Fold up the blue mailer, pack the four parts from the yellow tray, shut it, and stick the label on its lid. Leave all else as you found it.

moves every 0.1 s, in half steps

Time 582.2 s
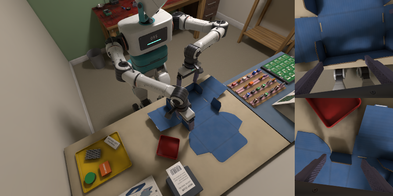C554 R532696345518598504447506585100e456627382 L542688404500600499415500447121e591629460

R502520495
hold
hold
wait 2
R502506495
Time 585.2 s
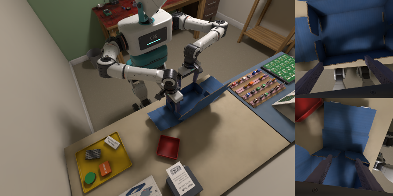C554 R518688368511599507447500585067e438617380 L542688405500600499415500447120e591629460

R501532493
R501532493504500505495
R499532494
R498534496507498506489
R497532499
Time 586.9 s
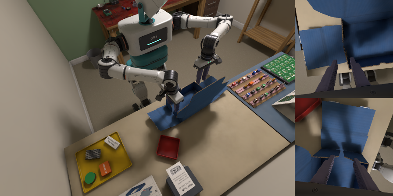C554 R517689368509599509446497584055e439617380 L567683410498600492415494447027e604629479

L618504524488500503473e536510591
L605508517484498503500
L593514509480496505500
L576522502476494505500
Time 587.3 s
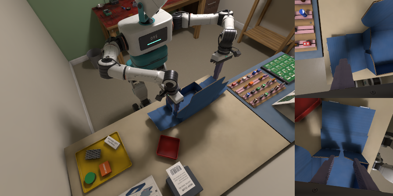C554 R517689368509599509446497584055e439618380 L590684414495598480416485447000e611633499

L564526494469494506500
L557528491468494506500
L557526491467494509500
L560524491467492509500
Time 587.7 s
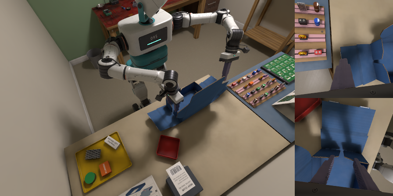C554 R517689368509599509446497584055e439618380 L603689413491590457420468449000e613638516

L557524493469492508500
L535516495480496505500
L514506496
hold
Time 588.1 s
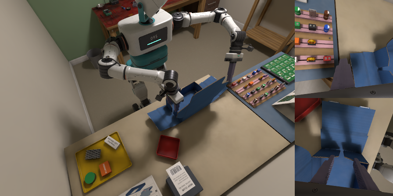C554 R517689368509599509446497584055e439618380 L611692412489582443423457453000e612641525

hold
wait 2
L500504496
L500506496
hold
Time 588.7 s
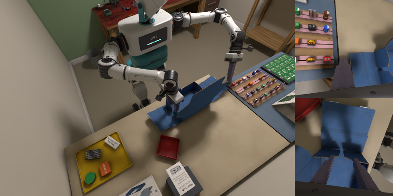C554 R517689368509599509446497584055e439618380 L611692412490582444423457452000e612641525

hold
hold
L497532493
L490556489
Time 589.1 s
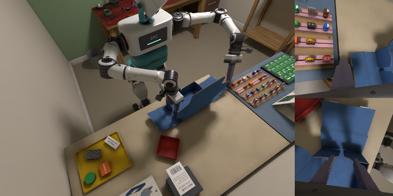C554 R517689368509599509446497584055e439618380 L610696412489582444423457452000e612641524

L479548483
L467518476
L463478473499500503500
L461440474496500506500
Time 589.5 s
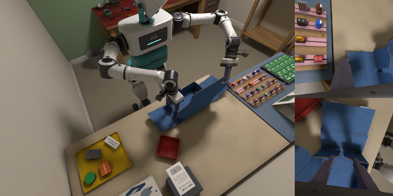C554 R517689368508599509446497584055e439618380 L604696408489581443424456452000e612643521

L436416459e504478463
L425410449500500500522
L426426451506500493500
L433450456510500484540
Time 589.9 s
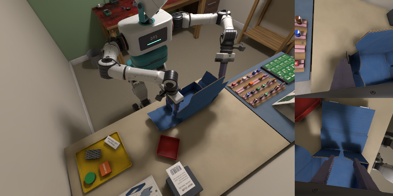C554 R517689368509599509446497584055e439618380 L589679398491582444423459452010e613638510

L434474454514500478540
L431494453516500477540
L440518458512500483522
L452536465503500492508
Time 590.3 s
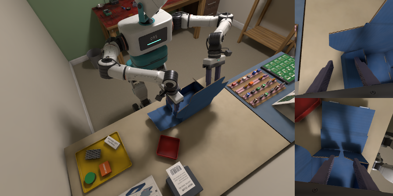C554 R517689368508599509446497584055e439618380 L575678390504588452418475448068e608633488

L468554469487498500500
L476558472476496505500
L488540484482496504500e509522518
hold
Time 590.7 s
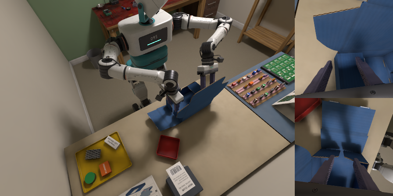C554 R517689368509599509446497584055e439618380 L571687386504581441420468450068e608638488

hold
L501504497501502502500
hold
hold
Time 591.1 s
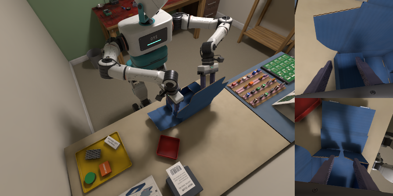C554 R517689368509599509446497584055e439618380 L571687386503581441420467450068e609638488

R500528496503500501488
R500530496
hold
R500524496
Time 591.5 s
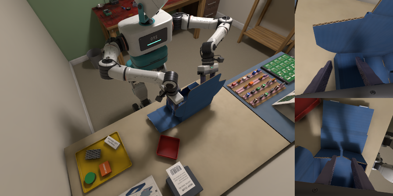C554 R517690368509599510446496584042e439619380 L570687386503581441420467450068e609638488

hold
hold
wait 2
L499516494492496488484
L498528490486492476478
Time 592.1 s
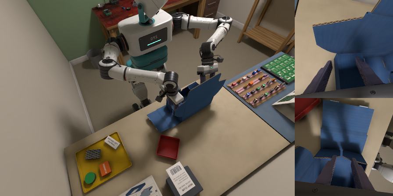C554 R517690368508599511446496584042e439619380 L571688385507579439419468450068e608639488

L500540491490492460500
L506542493498494448460
L514546498493494452476
L513550498486498467490
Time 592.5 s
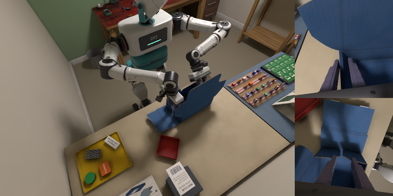C554 R517690368508599510446496584042e439619380 L572695385536567435416493447025e604642478

L514544502494502478500
L519540502508502485500
L520546504
L520550504511496499490
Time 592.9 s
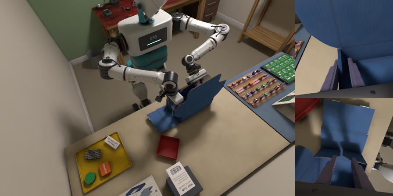C554 R517690368509599510446496584042e439619380 L572697384542558430414501449025e603645476

L519550507511496499490
L519550507513496498490
L519560507514496498490
L519570507514494498490
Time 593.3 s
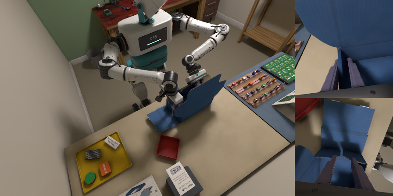C554 R517690368509599510446496584042e440619380 L572697384542557429414500449023e603645477

L519580507515494499500
L519588507
L519588508
L520584510521496503490
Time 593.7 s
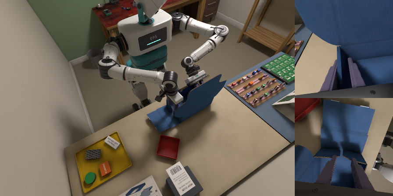C554 R517690368509599510446497584042e440619380 L573699384543555428414499448025e603647476

L518576509521496501490
L518574509521496501490
hold
hold
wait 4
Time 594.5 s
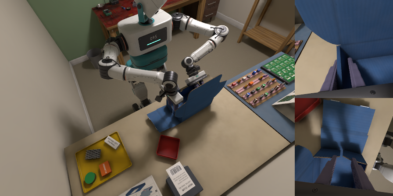C554 R517690368509599510446497584042e440619380 L573700384542555428414499449025e603648477

L515554508
L512538507
L509520505
L506504504
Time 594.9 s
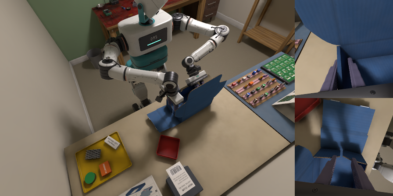C554 R517690368508599511446496584042e439619380 L573700384542559431414500448024e603646476

L506502504
L504502500508498498490
L504506500505498497490
L504506500505498497490
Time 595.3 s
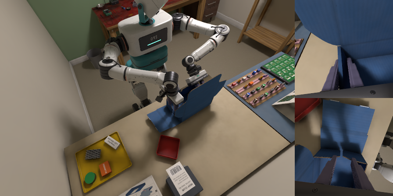C554 R517690368508599510446496584041e439619380 L573699384542560432415501448020e603645475

L504506500505498497490
hold
L502506499505498497491
L501506497505498497492
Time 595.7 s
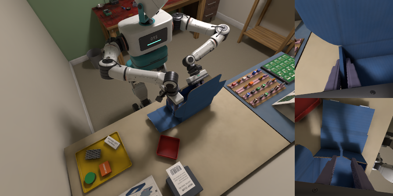C554 R517690368508599510446496584041e439619380 L574699385542561433415501448013e603645476

L498506496505498496493
L498506496505498496494
L498506496505498497494
L498506496505498497494
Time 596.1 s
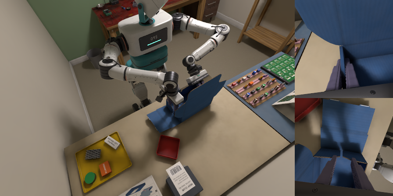C554 R517690368508599510446496584041e439619380 L574699385542561433415502448009e603645476

L497506495504498498495
L497506495504498498495
L497506495504498498497
L498512496
L501520497
L502528499
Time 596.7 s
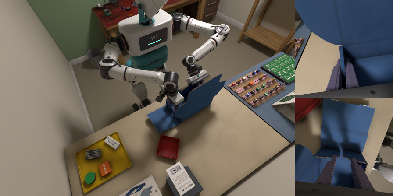C554 R518690368509599510446496584041e440619380 L574699385542561433415502448009e603645476

L504538498
L504548498504498498508
L502554499
L503538501
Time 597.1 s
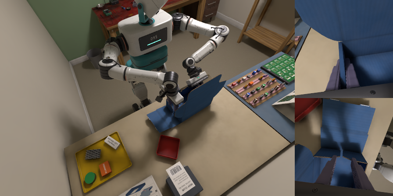C554 R518690368509599510446496584042e439619380 L574703385542561433415502448010e603647476

L502538499
L504538498
hold
hold
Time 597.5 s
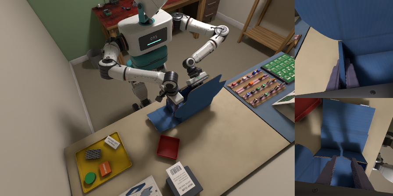C554 R518690368509599510446496584042e440619380 L574704385542562434415501448010e603647476

R485496483490488498511 L504534498
R469470464479472492500 L505530496
R456468444469446486496e420480500 L504526494
R446484433462422485483e405494501 L503524492499500494500
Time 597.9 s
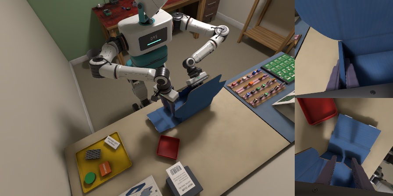C554 R511685361514599498429511570043e429616380 L574704385542562434415501448010e603647476

R442496428458414487500e396510505 L503522492
R442496430458412487460e392526511
R446494433458410487460e398530517
R446498433459412488462
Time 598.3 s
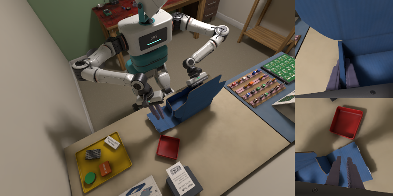C554 R499683347532593481406533505017e406620383 L574704384541562434414502448010e603646476

R448504436463418487500
R449516444467428487500
R455548457482456484500
R463572469499484485500
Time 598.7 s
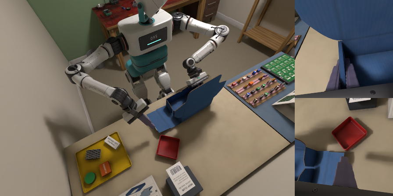C554 R486689335553583483422539452000e390630388 L574704384541562434414502448010e603646476

R478554482505498491500
R494520492
hold
hold
hold
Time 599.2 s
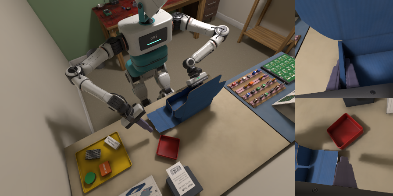C554 R485694333555582484423542452000e388634389 L574704384541562434414502448010e603646476

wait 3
R502502499
hold
R502504499
hold
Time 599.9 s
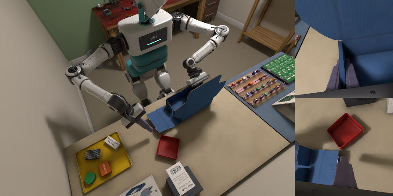C554 R485694334555582484423542452000e388633389 L574704384541562434414502448010e603646476

hold
R506532499
R513556505
R524548513
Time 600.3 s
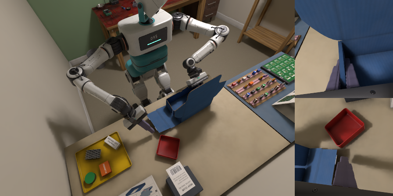C554 R487701335555582484423542452000e389635389 L574704384541562434414502448010e603646476

R534518520502500499500
R538476520503500496500e511484495
R539440521504500494500
R549432530
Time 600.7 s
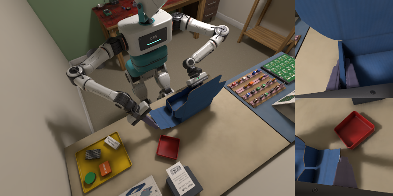C554 R494693339557581485424545453000e391633388 L574704384541562434414502448010e603646476

R551444529
R547446524
R548448526501500502522
R554452530497500508500
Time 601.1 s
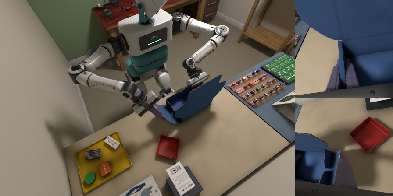C554 R504681346556582485423544453000e396628385 L574704384541562434414502448010e602646476

R560458534492500515540
R569474538486500522540e582446481
R572494539485500525540e597444485
R564518536491500518540
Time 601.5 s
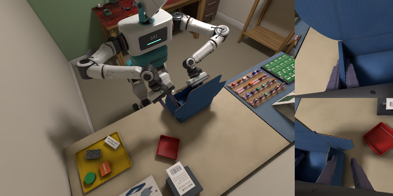C554 R519676354542587476418526450050e413617381 L574704384541562434414502448010e602646476

R550538527494500507527
R543552515494502487500
R535558508493504475500
R517540503496502482500
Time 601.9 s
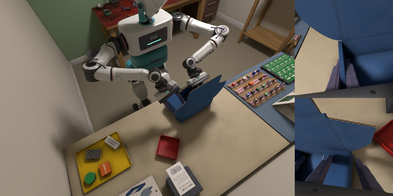C554 R526686358550582470419531450067e419620380 L574704384541562434414502448010e602646476

R504516500499500494500
hold
hold
R505518497488504499485
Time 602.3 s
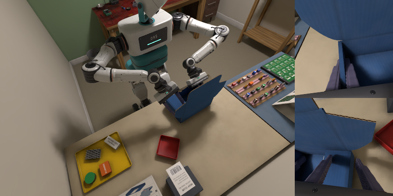C554 R527687358551580469419532450067e418622379 L574704384541562434414502448010e602646476

R510530498472508498479
R507540497460508508500
R503542492452506520460
R498544486454504515460
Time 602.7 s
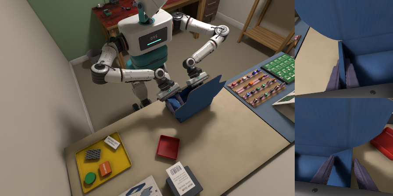C554 R528694357543570443415510448044e428624378 L574704384542562434415502448010e602646476

R491542480462504505460
R493532486478500504466
R495518485489498510500
R494504487495500509500
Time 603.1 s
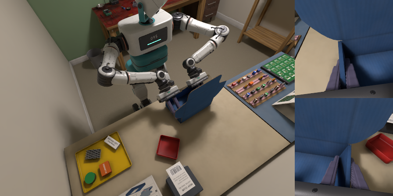C554 R526699355541561432415498447026e434628378 L574704384542562434415502448010e602646475

hold
hold
hold
hold
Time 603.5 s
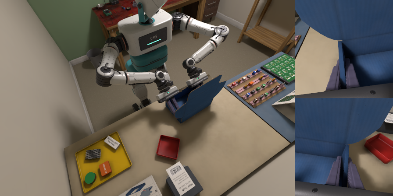C554 R525698355542560432415499447015e432628378 L574704384542562434415502448010e602646476

hold
hold
hold
hold
R504518498501502506497
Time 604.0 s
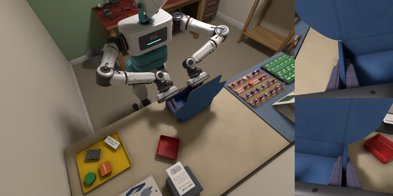C554 R525698354541560432415498447009e432627378 L574704384542562434415502448010e602646476

R503528496
R503540496
R503554496
R503566496500502504508
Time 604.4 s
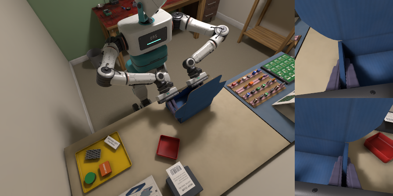C554 R525702354541561432415498447010e433629378 L574704384542562434415502448010e602646475

R502562499
R502544499
hold
R503536496
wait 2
R503534496 L501530497
R502534495496500502510 L501534497500500496510
R502534495496500502507 L501536497500500496507
hold
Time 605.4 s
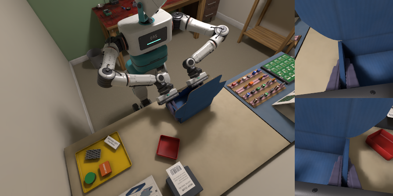C554 R525704354541562433415498447010e433630377 L574704384542562434415502448010e602646475

hold
hold
hold
R499530494496502502505 L504530498500498496505
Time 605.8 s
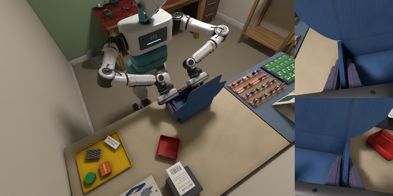C554 R525704354541562433416498446017e433630377 L574704384541562433414502449017e602646476

R499508494e514496502 L504510498
R500482496e508480503 L504482498
R499448498498502496500 L500450500496498500500
R497420504499502494500 L495420504493498503500
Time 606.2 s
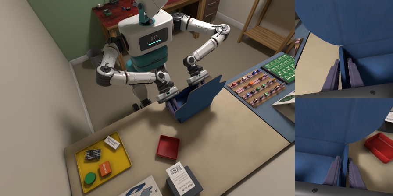C554 R525696354541562433415499447022e432626378 L574697384541562433414501448022e603644476

R494414512500502496500 L492414511
R491424513 L493424512
R483454506 L503454516
R480490500 L510488517
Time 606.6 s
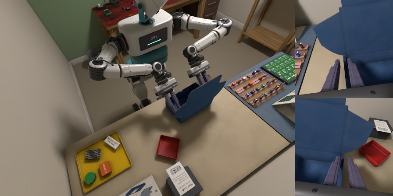C554 R522683356541562433415500448022e427618380 L573684388541562433415500448022e604637478

R487526495 L510526511
R495546498 L504546505
R500534500 L500536500
R498530501 L499532503
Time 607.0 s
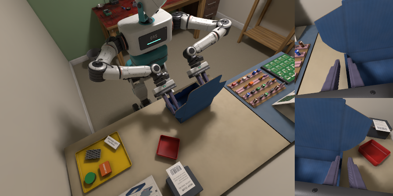C554 R521686356543559431415501448022e426621379 L574686388542559431415499448022e605639480

R497512499 L503510501
R496490497 L503490501
R496484497 L503486501
hold
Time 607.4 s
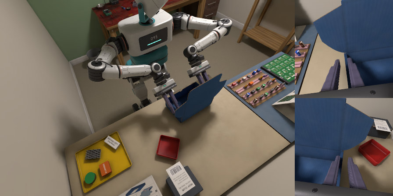C554 R521684356542561433415500447022e425619379 L574684388541562433414500448022e605637480

hold
L504500500
hold
hold
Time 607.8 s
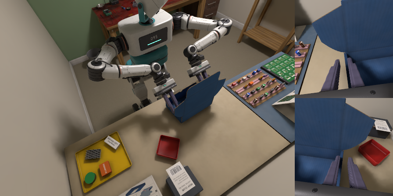C554 R521684356542562433415500447022e425619379 L574684388541562433414500448022e605637480

hold
R498492496e501488502 L504492500e500494500
R498478496e501474502 L504478500e500480500
R499460498e498462501 L503460501e500466500
